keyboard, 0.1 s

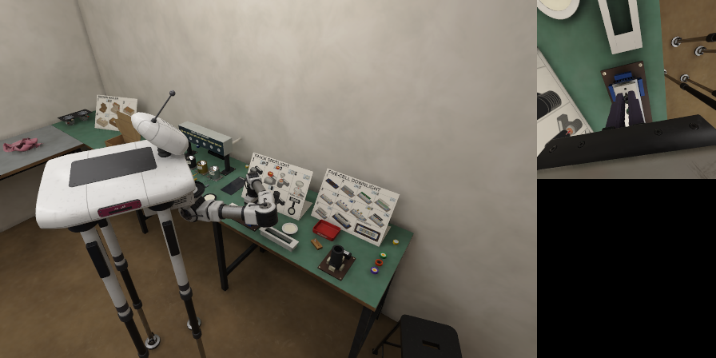R -80 1147 1330, 0 100 0, -60 0 -80, 8. Base. Camera 1247, 0 57 82, 100 0 0

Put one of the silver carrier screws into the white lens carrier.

> d1 f5 x8
